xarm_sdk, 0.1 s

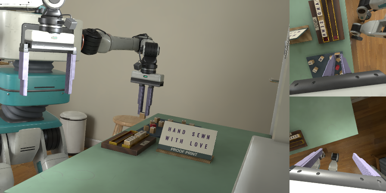R 417 -141 227, 0 0 -100, 0 -100 0, 128. L 294 373 96, 0 0 -100, -92 -40 0, 21. Base. Camera 1331 -632 418, -71 68 -17, 68 73 11
right.set_servo_cartesian([417.0, -140.7, 227.3, 179.9, 0.0, 0.0])
right.set_gripper_position(850)
left.set_servo_cartesian([293.8, 372.9, 95.9, 179.9, 0.1, -66.3])
left.set_gripper_position(138)
base.move(0.0, 0.0, 0.0)

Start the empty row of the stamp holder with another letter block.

right.set_servo_cartesian([417.1, -141.0, 227.2, 180.0, 0.1, 0.0])
left.set_servo_cartesian([320.3, 315.2, 95.9, 179.8, -0.2, -66.0])
left.set_gripper_position(0)
